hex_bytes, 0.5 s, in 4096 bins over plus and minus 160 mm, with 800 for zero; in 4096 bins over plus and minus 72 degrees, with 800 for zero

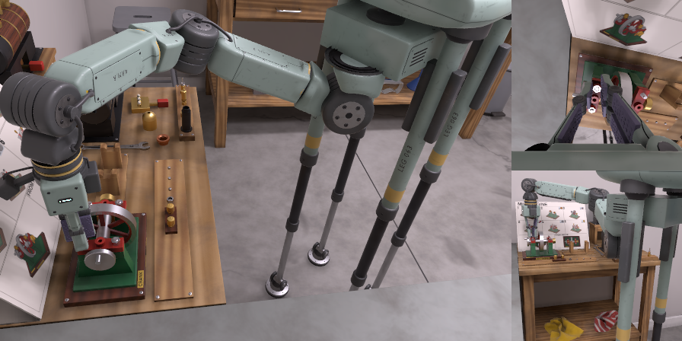R -233 546 444, 1 100 0, -36 0 93, 13. Base. Camera 666, 6 65 76, 100 -9 0

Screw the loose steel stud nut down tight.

7F87E98027FA80058CC45800800800
